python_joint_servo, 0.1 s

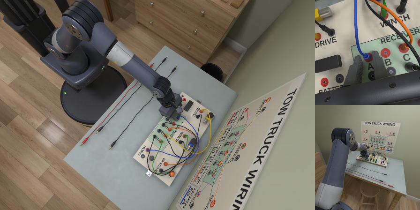R joints -8 47 69 -7 31 13, 713 74 48, 55 1 -84, 0 -100 -1, 21. Torso joints 385. Base. Camera 708 -175 831, -13 29 -95, 80 59 7
arm.servo_j([-0.135, 0.818, 1.208, -0.131, 0.539, 0.225])
arm.gripper.move(0.021)
torso.move(0.385)
base.move(0.000, 0.000, 0.000)

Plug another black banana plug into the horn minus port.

arm.servo_j([-0.137, 0.795, 1.222, -0.131, 0.548, 0.227])
